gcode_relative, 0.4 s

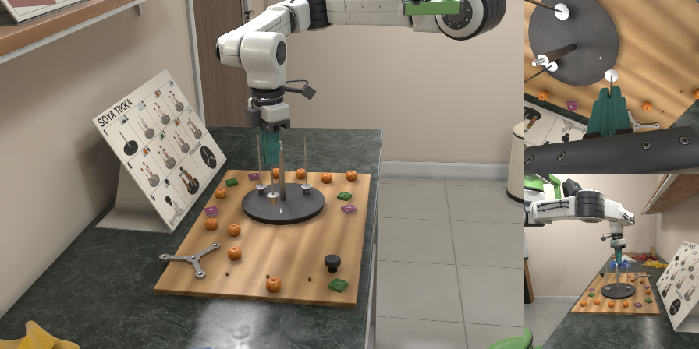R 726 164 995, 0 0 -100, -62 79 0, 3. Base. Camera 475 1346 1494, 20 -89 -41, -98 -20 -6

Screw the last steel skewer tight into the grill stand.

G91 G1 X-7.0 Y-25.7 Z0.8 A0.2 B0.2 C5.6 S0.0
